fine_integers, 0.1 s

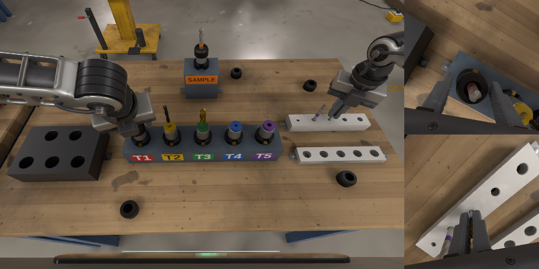R 478 -391 61, 0 0 -100, -49 -87 0, 5. L 389 163 121, 33 11 -94, 31 -95 0, 53. Base. Head 0 57. Camera 110 0 517, 54 0 -84, 0 -100 0
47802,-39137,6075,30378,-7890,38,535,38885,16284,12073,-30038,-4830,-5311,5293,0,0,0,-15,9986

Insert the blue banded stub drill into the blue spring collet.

47824,-39128,6096,30376,-7892,32,0,38882,16281,12777,-30042,-4836,-5308,5293,-25,2,-3,-8,9971
